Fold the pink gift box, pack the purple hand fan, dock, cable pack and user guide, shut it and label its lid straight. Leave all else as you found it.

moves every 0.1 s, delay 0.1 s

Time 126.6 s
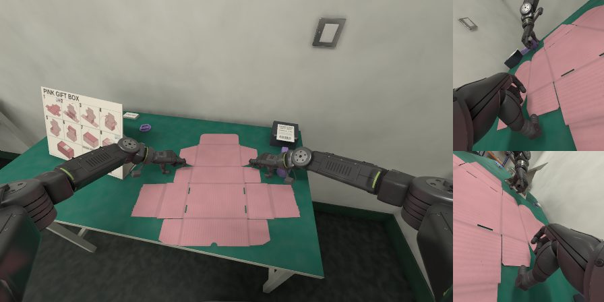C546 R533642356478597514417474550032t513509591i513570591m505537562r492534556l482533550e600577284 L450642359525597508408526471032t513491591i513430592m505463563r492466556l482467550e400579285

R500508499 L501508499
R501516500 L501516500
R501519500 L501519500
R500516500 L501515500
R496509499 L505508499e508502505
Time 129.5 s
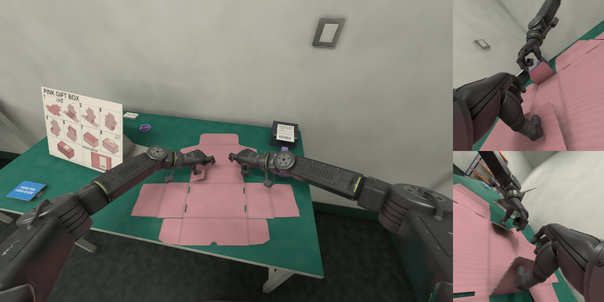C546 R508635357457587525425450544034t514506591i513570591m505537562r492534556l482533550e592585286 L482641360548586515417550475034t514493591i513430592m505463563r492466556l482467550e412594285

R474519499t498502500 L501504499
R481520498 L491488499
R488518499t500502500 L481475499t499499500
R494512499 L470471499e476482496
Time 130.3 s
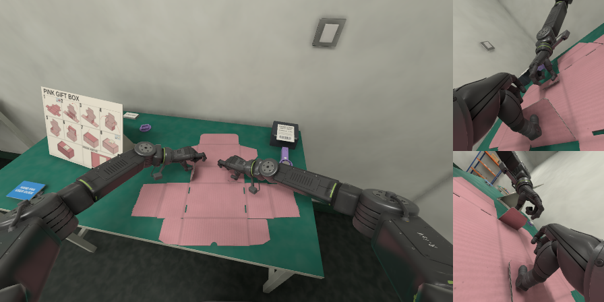C546 R501642357457587525425450544031t512509591i513570591m505537562r492534556l482533550e588589287 L470635360548586515417550474032t512491591i513430592m505463563r492466556l482467550e404589282

R537478498e527486490
R538489499e522497486
R534498496 L500499496
R522498480499500498500 L499497479499500502500
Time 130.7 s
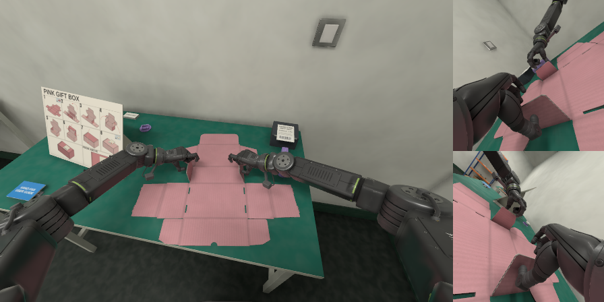C546 R513635357457587525425450544031t512509591i513570591m505537562r492534556l482533550e596586282 L466635360548586515418550475032t512491591i513430592m505463563r492466556l482467550e403590282

R511496461498500496500 L498495459499500504500
R505493447498499495500 L497493444498500505500e460483468
R505494442497498495500 L495493439498500505500
R509498442496496494500 L492497439498500506500
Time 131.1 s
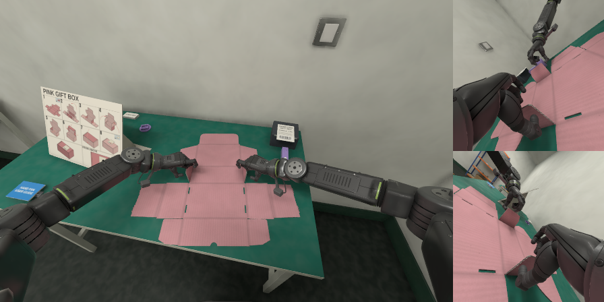C546 R518634344461589524423454545031t512509591i513570591m505537562r492534556l482533550e606573280 L465634346544589514415546473032t512491591i513430592m505463563r492466556l482467550e390585271

R513501444495494493500 L488501441497500507500
R518505446495492492500 L483504443497501508500
R521507447495491492500 L479507444496501508500
R522511448496490492500 L476510446496501508500
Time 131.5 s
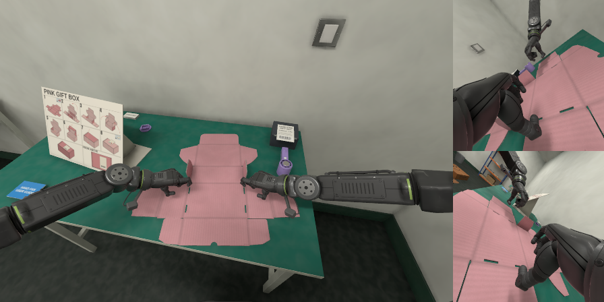C546 R523635324467593517417463541031t512509591i513570591m505537562r492534556l482533550e611560278 L460635326535593512412537472032t512491591i513430592m505463563r492466556l482467550e380577259

R522515450496490492500 L476515449497501508500
R518526459497491493500 L479526458497501507500e489487479
R514534470497493495500 L484535468498500506500
R508532483498496497500 L490533482
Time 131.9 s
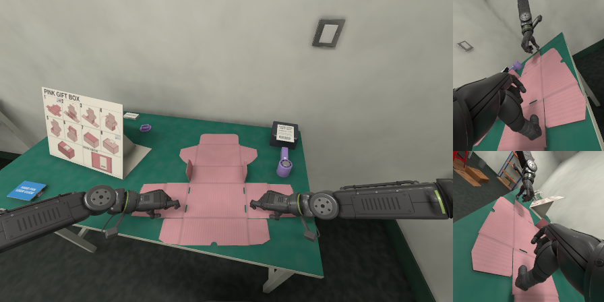C546 R530642309474596511410472533031t512509591i513570591m505537562r492534556l482533550e615561273 L451641310527596509408528471032t512491591i513430592m505463563r492466556l482467550e375572251

R504523492 L496523492
R497511497 L503511497
R492504499 L508504499
R488503499 L512503500t501500500
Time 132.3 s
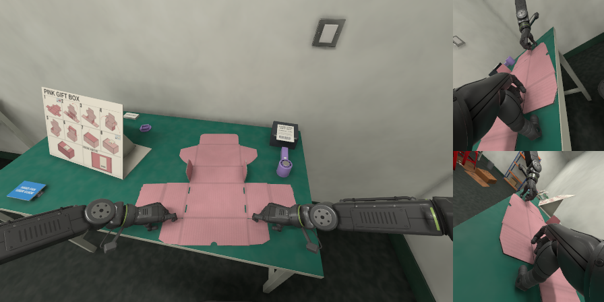C546 R531649306476597509409474531031t512509591i513570591m505537562r492534556l482533550e614565273 L450649307524597508408526471032t511491591i513430592m505463563r492466556l482467550e376574251

R486502499500500501500e489499515 L513502500500501499500
R487499499501499506500e505524486 L510499499501501494500t502500500
R492495498503499511500t502499500 L506496499503501489500t502500500
R498492498505500516500 L503491498504500484500t503499500
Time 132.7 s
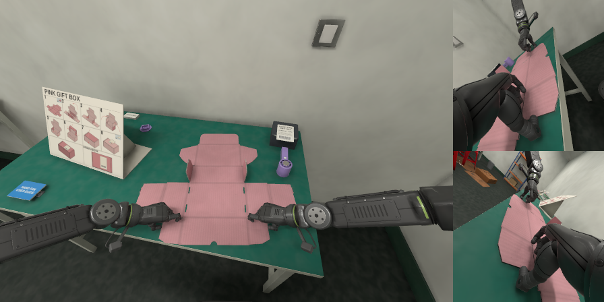C546 R527648305473596509409471530034t510506592i513570591m505537562r492534556l482533550e615569271 L453648306527596509408528472034t511493591i513430592m505463563r492466556l482467550e376575251

R501487498506501519500t504504499 L503486498506500480500
R501482498506501517500t505505499 L503481498506499482500t504496499
R497478499505501512500t505507498 L505479499504499488500t504494498e499504488
R492479499 L509479499t504493498e499501493
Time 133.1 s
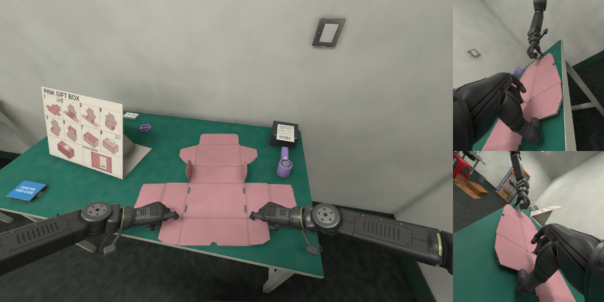C546 R528643305456589515416453528035t511505592i513570591m505537562r492534556l482533550e619583252 L453643306545588514416547474036t512495592i513430592m505463563r492466556l482467550e375577245

R488480500t504507498 L512480500e500500498
R484482499 L516483500t504494498
R480485499 L520486500
R475489499t503502499 L525490499t502497499
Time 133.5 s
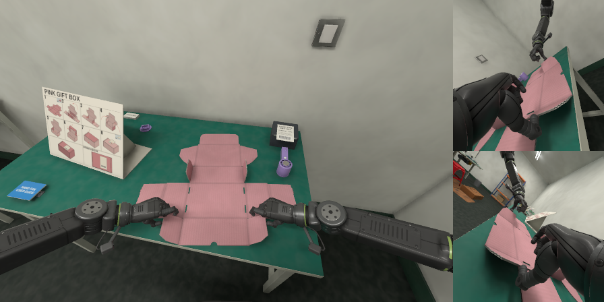C546 R525636306454587516417451527029t513511590i513570591m505537562r492534556l482533550e619580255 L456636307547587515417549474030t513489590i513430592m505463563r492466556l482467550e375576245

R470494500t503500500 L529494499
R466500500t503497501 L533500500t502502501
R463505500t502495502 L536506501t502505502
R469508500t501490502 L536511501t501510502
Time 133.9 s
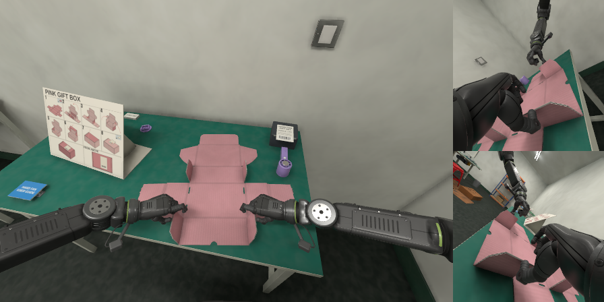C546 R515633306453587516418450527022t515518589i513570591m505537562r492534556l482533550e615576268 L465633307547587515417549474022t514481589i513430592m505463563r492466556l482467550e376579250

R481503500t500493501 L536509501t500508501
Rt499495500 L533510498t499505501
L530515496t498503500
R494501498t498498500 L523519497
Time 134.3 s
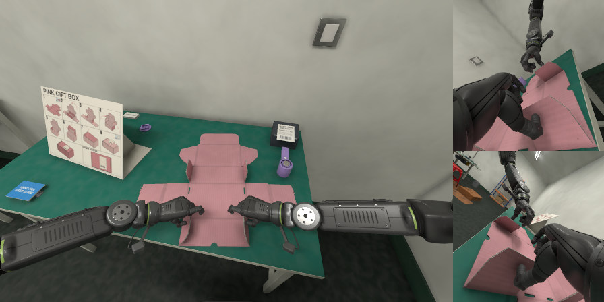C546 R509635305453587516418450527033t515507591i513570591m505537562r492534556l482533550e612574273 L477637306548587514417550474034t514493591i513430592m505463563r492466556l482467550e382585256

R483506500 L516520499e512515510
R475512500t499500500 L508516500t499500500e508511505
R473518500t499501500 L503509500t499499500
R479517499t499502500 L501503499
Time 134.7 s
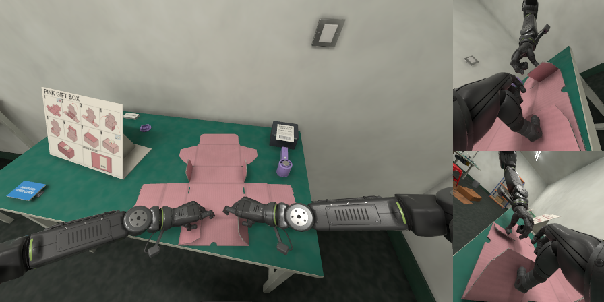C546 R503637306452586516418450528034t513506591i513570591m505537562r492534556l482533550e605575280 L483643306548587515417550474034t513493591i513430592m505463563r492466556l482467550e385589258

R488511498
R496504499t500502500
hold
Lt500499500
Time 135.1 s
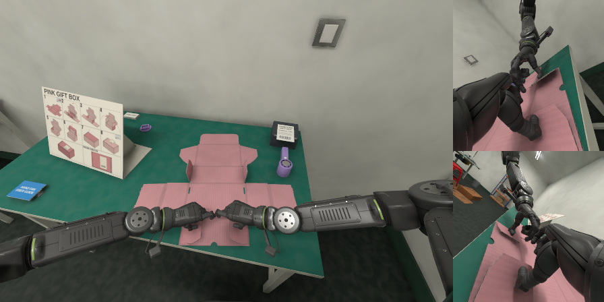C546 R499641306453587516418450527032t512508591i513570591m505537562r492534556l482533550e602577283 L483644306547587515417550474033t512492591i513430592m505463563r492466556l482467550e385588259

hold
R499503500t500501499 L496493500
R497509500 L488480500
R496511499t500501499 L477472500
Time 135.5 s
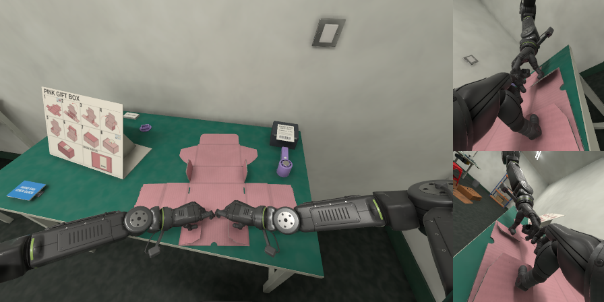C546 R499642306453587516418450527031t513510591i513570591m505537562r492534556l482533550e601578282 L481641306548587515417550474032t512491591i513430592m505463563r492466556l482467550e383587258

L467474499
R503495499t501499500 L463483499
R513480499 L464494498
R525472499 L472500499
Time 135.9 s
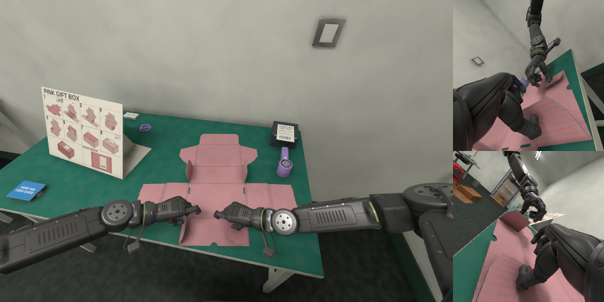C546 R500641306453587516418450528031t513510591i513570591m505537562r492534556l482533550e603577282 L469635306548587515417550474032t512491591i513430592m505463563r492466556l482467550e378581249

R534474499
R536484499
R535495499 L500500499
R528501499t499500500
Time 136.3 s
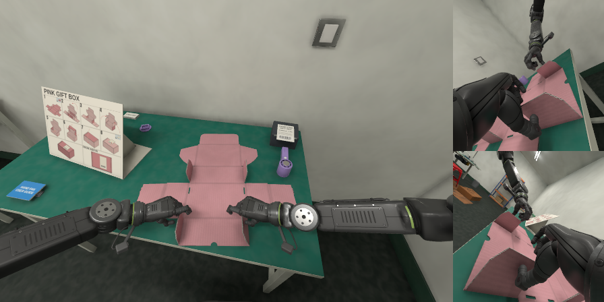C546 R511635306452586516418450527031t513509591i513570591m505537562r492534556l482533550e613576270 L465635306548587515417550474032t512491591i513430592m505463563r492466556l482467550e377580247

R518503499
hold
R501500499
hold
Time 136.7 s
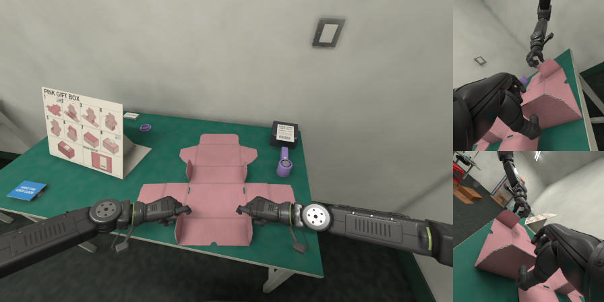C546 R516636306453587516418450527031t512509591i513570591m505537562r492534556l482533550e616581262 L465635306548587515417550474032t512491591i513430592m505463563r492466556l482467550e377580247

hold
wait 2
R500499498 L500500498
hold
hold
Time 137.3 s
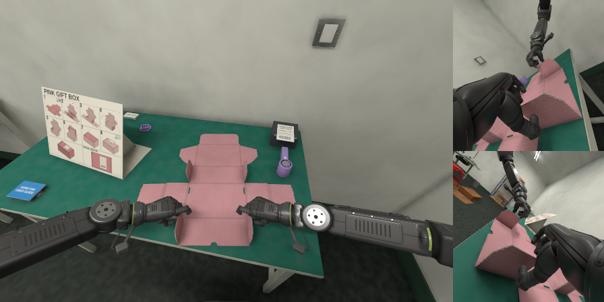C546 R516635305453587516418450527031t512509591i513570591m505537562r492534556l482533550e616580261 L465635306548587515417550474032t512491591i513430592m505463563r492466556l482467550e377580247

L500500499
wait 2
R501496520499496497500e494499512 L504497519499502505500
R504494540499493495500e488501521 L509495538497503510500e512498541
R513492553498491493500 L516494552496504515500e520497558
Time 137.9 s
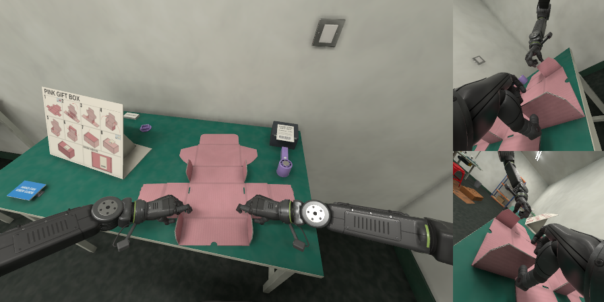C546 R516635312455588514416452525031t512509591i513570591m505537562r492534556l482533550e614581265 L466635312544589513415546475032t512491591i513430592m505463563r492466556l482467550e379581254

R524494551498491492500 L521496554495505518500
R538497538498493492500 L530500548496505521500
R549500525499496492500 L538504541496505523500
R556503515499498492500 L544510535496505524500
